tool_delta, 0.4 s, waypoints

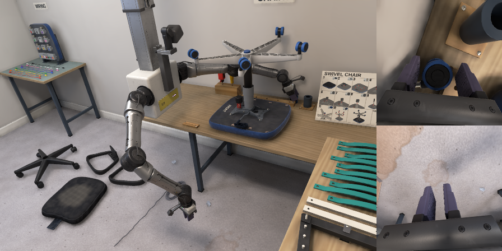R -169 1245 1079, -1 100 0, -62 -1 78, 18. L 612 953 1776, 46 87 -18, -37 0 -93, 65. Base. Camera 1640, -7 52 85, 99 14 0

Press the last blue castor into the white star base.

R500500500 L500500499500500500460 B500500500
